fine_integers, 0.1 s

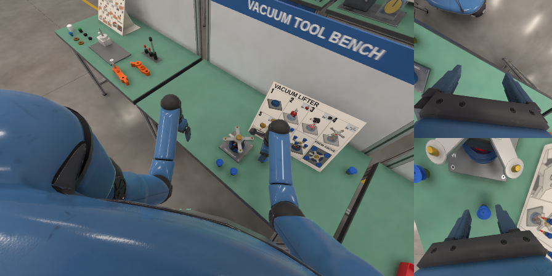R 549 -79 71, 0 0 -100, 100 0 0, 56. L 461 336 120, 0 0 -100, 0 100 0, 94. Base. Camera 93 27 851, 47 20 -86, 39 -92 0
54888,-7885,7086,-22129,-22227,-16,5583,46067,33641,12032,-5,-31409,1,9400,0,0,0

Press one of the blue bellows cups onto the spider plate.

54829,-9221,6253,-21239,-23077,-10,5583,46034,33639,12045,-5,-31413,-6,9400,-1,0,-1
